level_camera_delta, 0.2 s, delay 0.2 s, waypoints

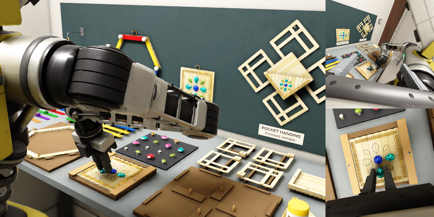R -154 441 792, 19 94 27, 82 0 -58, 19. L -476 55 834, 97 22 -7, -5 -12 -99, 110. Base. Camera 1288, 1 32 95, 100 -2 0

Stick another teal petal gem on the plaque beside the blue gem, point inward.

R500508500500500500494 L500500500 B500500500
